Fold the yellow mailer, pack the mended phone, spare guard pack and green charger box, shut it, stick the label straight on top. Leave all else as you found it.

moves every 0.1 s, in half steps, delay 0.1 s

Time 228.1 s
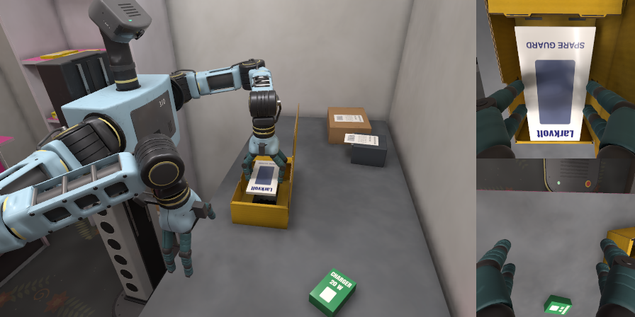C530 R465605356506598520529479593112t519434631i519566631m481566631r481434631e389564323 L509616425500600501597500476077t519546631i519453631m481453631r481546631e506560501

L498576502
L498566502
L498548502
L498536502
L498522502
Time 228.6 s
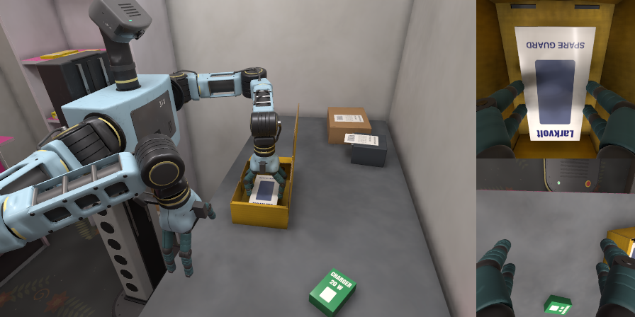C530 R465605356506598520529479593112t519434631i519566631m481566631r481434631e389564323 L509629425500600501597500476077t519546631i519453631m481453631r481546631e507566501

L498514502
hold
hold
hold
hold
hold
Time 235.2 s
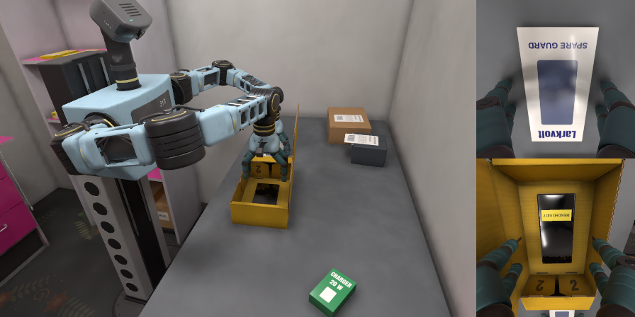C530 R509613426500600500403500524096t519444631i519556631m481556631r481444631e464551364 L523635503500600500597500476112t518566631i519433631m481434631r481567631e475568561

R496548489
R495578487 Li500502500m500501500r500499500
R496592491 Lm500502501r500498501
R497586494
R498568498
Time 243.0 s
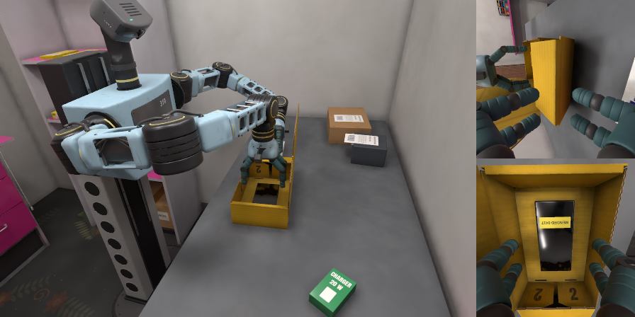C530 R508619424500600499403500524096t519444631i519556631m481556631r481444631e464555363 L520620472478542412510591541035t519526610i519475610m481474610r481526610e473571562

R500554500
hold
hold
hold
hold
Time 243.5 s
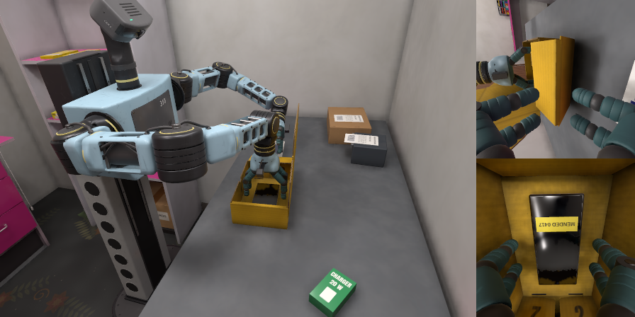C530 R509627424500600500403500524096t519444631i519556631m481556631r481444631e465558363 L520620472478542412510591540035t519526610i519475610m481474610r481526610e473571562

hold
R497500496
R495498495
R495498495
hold
hold
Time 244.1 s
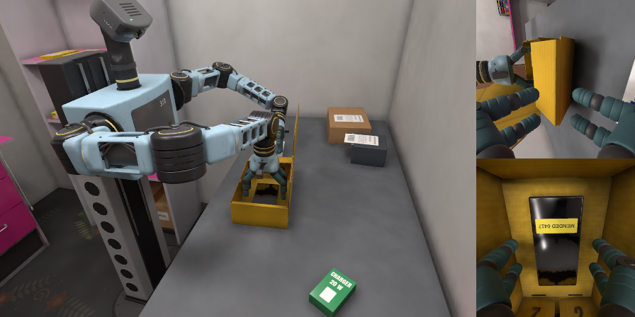C530 R508627424500600500403500524096t519444631i519556631m481556631r481444631e464558362 L520620472478542412510591540035t519526610i519475610m481474610r481526610e473571562

hold
R498520498
R498538498
R498546498
R498540498
R498524498
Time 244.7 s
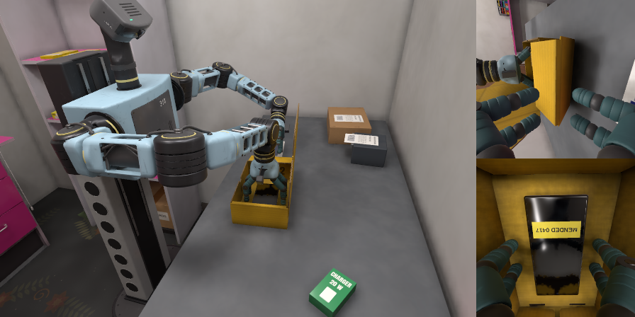C530 R508633423500600500403500524096t519444631i519556631m481556631r481444631e465560363 L520620472478542412510591540035t519526610i519475610m481474610r481526610e473571562

hold
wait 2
Rt500505500i500495500m500495500r500506500
hold
Rt500506500m500494500
Rt500506500i500494500m500494500r500506500
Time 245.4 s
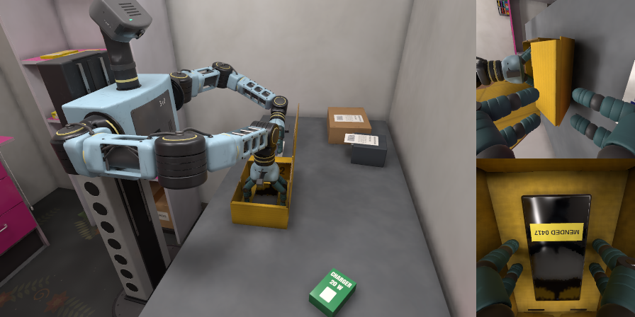C530 R508635423500600500403500524093t519445631i519555631m481555631r481445631e465561363 L520620472478542412510591540035t519526610i519475610m481474610r481526610e473571562

R498506498t500506501i500493501m500493501r500507501
Rt500507501m500493501r500507501
Ri500493501m500493501r500507501
hold
Rt500505500m500493500
Rt500505500i500494500r500505500
Rt500505500m500493500r500505500
Rt500506500i500494500m500493500r500506500
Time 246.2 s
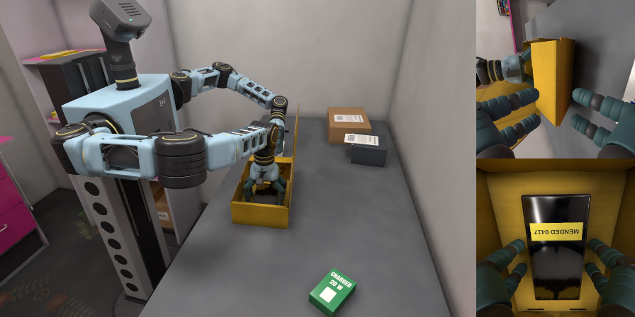C530 R508635424500600500403500524081t519453631i519550631m481549630r481452631e465561363 L520620472478542412510591540035t519526610i519475610m481474610r481526610e473571562

Ri500493501m500493501r500500501
Rt500506501m500493501
Rt500506501i500493501m500498501
Rt500501500
hold
Rr500499500
Ri500498500r500500499
Rt500510500i500485500m500485500r500514500
Rt500519498i500472497m500472497r500528498
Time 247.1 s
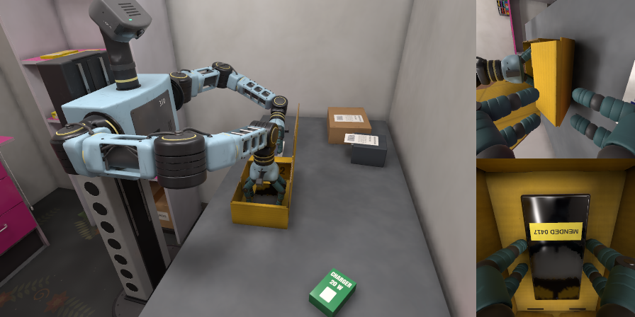C530 R508634424500600500403500524075t519456631i519547631m481546631r481452631e465561363 L520620472478542412510591540035t519526610i519475610m481474610r481526610e473571562

Rt500525497i500463494m500462494r500536495
R498506498r500532495
R498498498
R498490498
R498480498
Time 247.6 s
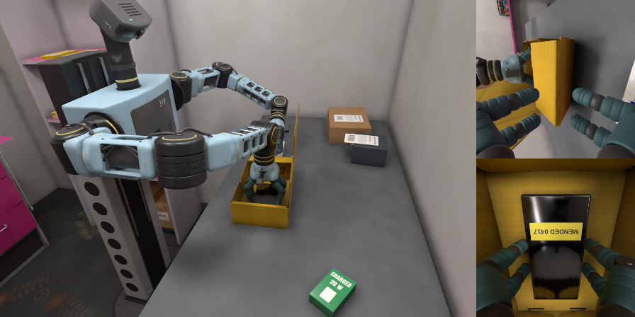C530 R508634424500600500403500524070t519458631i519544631m481543631r481457631e465561363 L520620472478542412510591540035t519526610i519475610m481474610r481526610e473571562

R498474498
R496478499
hold
hold
hold
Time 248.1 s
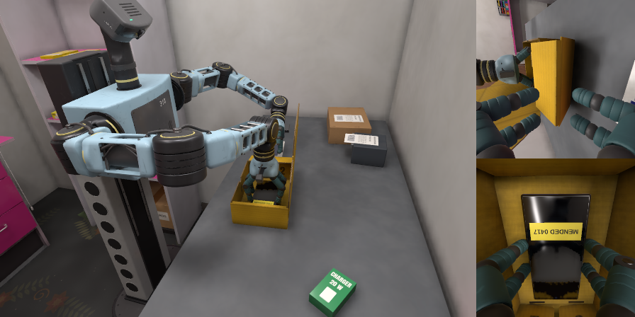C530 R508631423500600500403500524070t519458631i519544631m481543631r481457631e465560363 L520620472478542412510591540035t519526610i519475610m481474610r481526610e473571562

R496452501
R489410498
R485390485
R479402463
R472436430 L498498498
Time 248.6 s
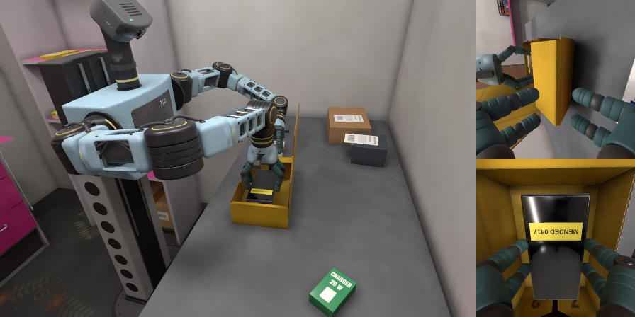C530 R507618422500600500403501524070t519458631i519544631m481543631r481457631e463555361 L520620472478542412510591540035t519526610i519475610m481474610r481526610e473571562

R468466396
R464488376e430494409
R461496367e422502411
R460500365e415504416
R460500365
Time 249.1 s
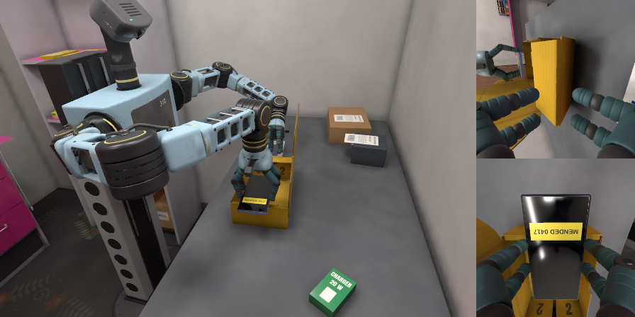C530 R500612397501600500403501524070t519458631i519544631m481543631r481457631e447551341 L520620472478542412510591540035t519526610i519475610m481474610r481526610e473571562

R461504369
R462512373
R464532383
R465554393
R468580406
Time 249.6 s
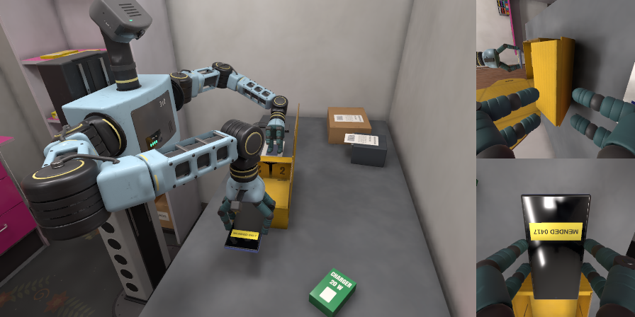C530 R493616371501600500403500524070t519458631i519544631m481543631r481457631e429556328 L520620472478542412510591540035t519526610i519475610m481474610r481526610e473571562

R473594420
R482584446
R489566474e491516496
R494542491
R498528498
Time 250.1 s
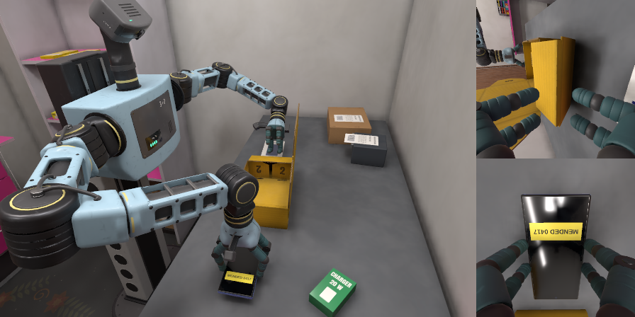C530 R490632360500600500403500524069t519458631i519544631m481543631r481457631e423562325 L520620472478542412510591541035t519526610i519475610m481474610r481526610e473571562

R498516500500500500500
R498510500
hold
hold
hold
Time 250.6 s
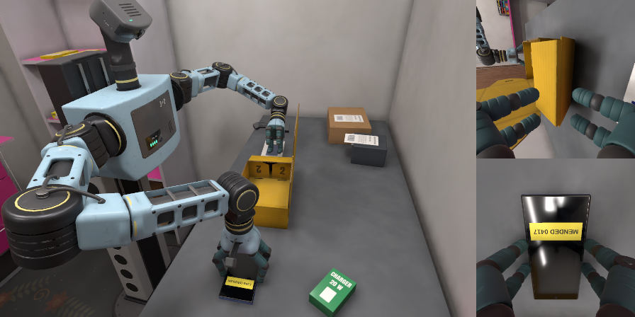C530 R490635360500600500403500524069t519458631i519544631m481543631r481457631e423563326 L520620472478542412510591541035t519526610i519475610m481474610r481526610e473571562

hold
hold
R498498502
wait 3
R498496500t500518498i500474497m500473497r500524498
R498494500t500506500i500491500m500491500r500508500
Rt500499500i500501500m500501500r500499500
Rt500497500i500503500m500503500r500497500
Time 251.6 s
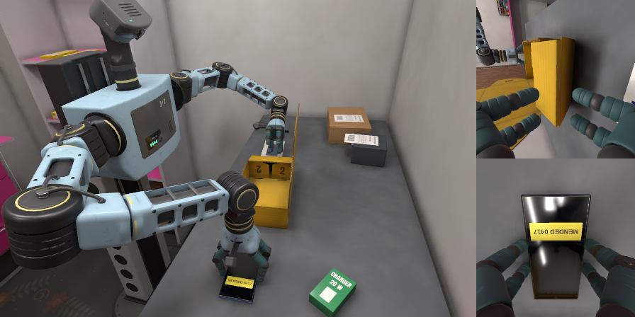C530 R490635361500600500403500524071t519457631i519544631m481544631r481457631e424562326 L520620472478542412510591541035t519526610i519475610m481474610r481526610e473571562

Rt500495500i500505500m500505500r500495500
Rt500488500i500511500m500511500r500488500
Rt500491500i500508500m500508500r500491500
Ri500505500m500505500
Ri500501500m500501500r500499500
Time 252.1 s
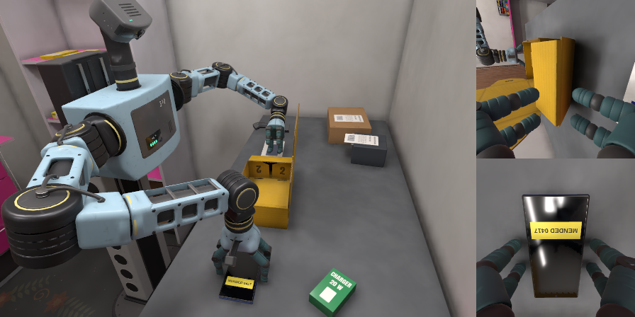C530 R490634361500600500403500524092t519446631i519554631m481554631r481446631e424562326 L520620472478542412510591541035t519526610i519475610m481474610r481526610e473571562

hold
hold
R498462502
R502428510
R511410535
R517414560
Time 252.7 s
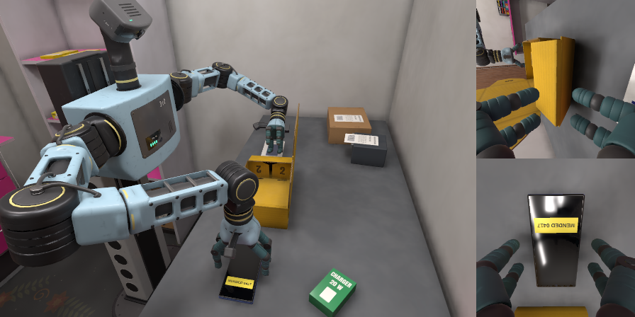C530 R490627362500600500403500524092t519446631i519554631m481554631r481446631e423561326 L520620472478542412510591541035t519526610i519475610m481474610r481526610e473571562

R526424585
R531434600e572462537
R533452610
R533470618
R533486622
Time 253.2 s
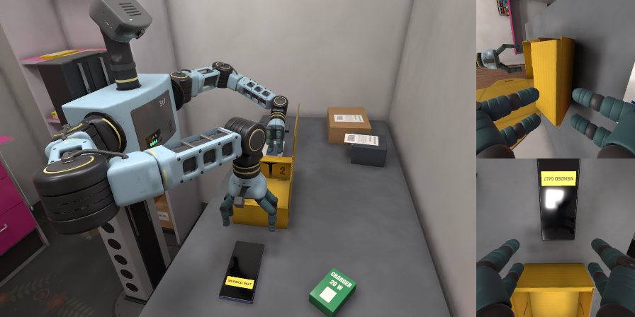C530 R497613383500600499403500524092t519446631i519554631m481554631r481446631e439553334 L520620472478542412510591541035t519526610i519475610m481474610r481526610e473571562

R534494624
R533502622
R529512612
R520540584
R512570553e536524538
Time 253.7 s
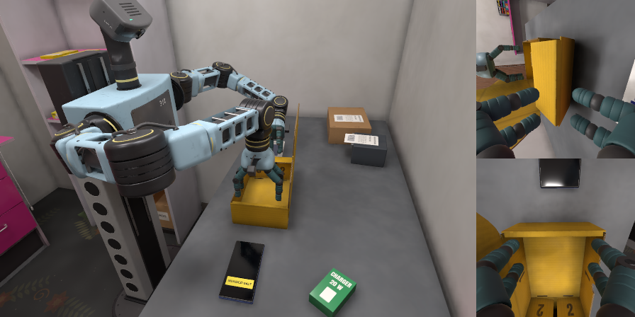C530 R503613406499600499403500524092t519446631i519554631m481554631r481446631e453552347 L520620472478542412510591541035t519526610i519475610m481474610r481526610e473570562

R504596524
R501606508
R498588500
R498562498
R498536498
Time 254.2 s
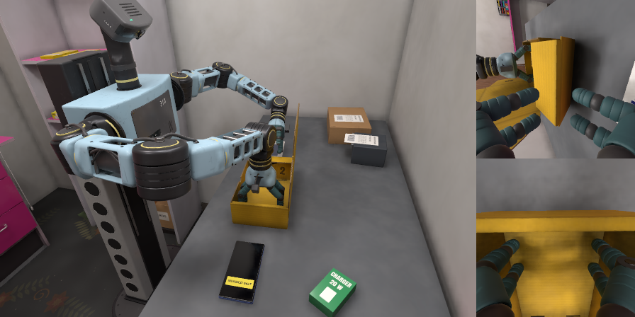C530 R505633411499600500403500524092t519446631i519554631m481554631r481446631e459560353 L520620472478542412510591541035t519526610i519475610m481474610r481526610e473571562

R498522498 L497500494
L493512475
L489524453502500500500
L488526445508500499500
L486518446514500497500
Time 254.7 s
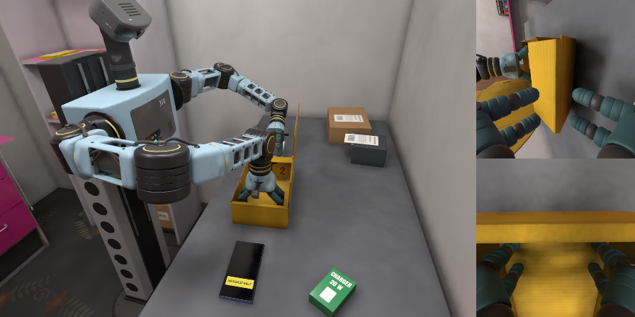C530 R505635412500600500403500524093t519446631i519554631m481554631r481446631e459561353 L519623466478543412510590542035t519526610i519475610m481474610r481526610e476572560

L484502450521500494500e525490483
Ri500499500 L485490452529500492500
L486482450537500491500
L486482448541500488500
L486488450544500488500
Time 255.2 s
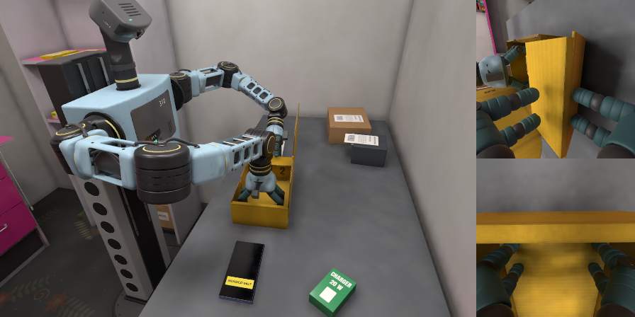C530 R505635412500600500403500524093t519446631i519554631m481554631r481446631e459561353 L516623457480559422514581558035t519526610i519475610m481474610r481526610e480570557

L489496453546500487500
Rr500500499 L491506465548498487500
Rm500499500 L493514475548498487500
Ri500499501 L497518484548498487500e544460443
L498520490548500487500
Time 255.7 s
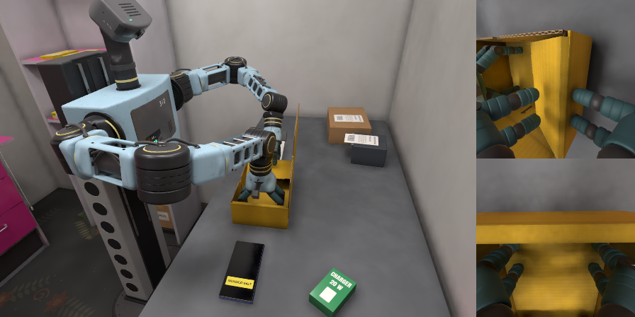C530 R505635412500600500403500524093t519445631i519554631m481554631r481446630e459561353 L515624449487586450521552583035t519526610i519475610m481474610r481526610e492562546

Rt499501501r500500501 L499524496548500487500
L498526498548500487500
L498530498549500489500
L498532498547500489500
Ri500498500 L498534498541500490500
